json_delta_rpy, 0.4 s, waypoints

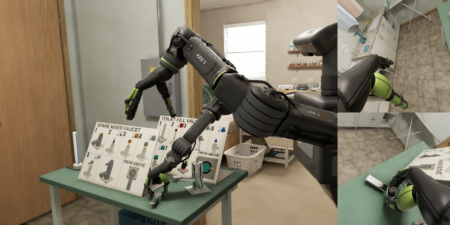R 618 -188 31, 0 0 -100, 99 -16 0, 33, tips 16 26 123, 23 74 125, 6 74 124, -10 40 65, -21 39 59. L 568 163 421, 0 0 -100, -100 0 0, 96, tips 15 12 123, 21 -106 124, 4 -106 125, -13 -107 122, -28 -104 102. Base. Camera 425 1043 572, 11 -98 -16, -99 -10 -5

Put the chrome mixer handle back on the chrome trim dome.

{"right": {"position": {"x": -0.3, "y": -0.4, "z": -10.4}, "rotation": {"roll": -0.1, "pitch": 0.2, "yaw": -0.4}, "grip": 0.50, "thumb": {"thumb_x": -0.6, "thumb_y": -10.7, "thumb_z": 1.8}, "index": {"index_x": 1.0, "index_y": 5.0, "index_z": 1.0}, "middle": {"middle_x": 0.0, "middle_y": 5.0, "middle_z": 2.0}, "ring": {"ring_x": 0.0, "ring_y": 0.0, "ring_z": 1.3}, "little": {"little_x": 0.4, "little_y": 0.0, "little_z": 1.1}}, "left": {"position": {"x": 0.5, "y": -0.5, "z": -0.2}}, "base": {"forward": 0.0, "left": -0.1, "turn_left": 0.0}}
